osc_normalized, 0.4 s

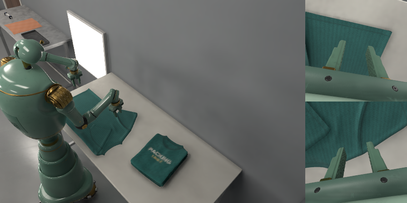R 423 -301 148, 12 -3 -99, 99 -3 13, 40. L 483 218 142, 1 0 -100, 98 -19 1, 40. Base. Camera -526 -1205 1496, 62 39 -68, 57 -82 5

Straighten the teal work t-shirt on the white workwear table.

[0.390, -0.032, 0.070, 0.020, 0.063, -0.021, 0.27, 0.190, -0.037, 0.078, 0.000, 0.000, 0.000, 0.28, 0.000, 0.000, 0.000]
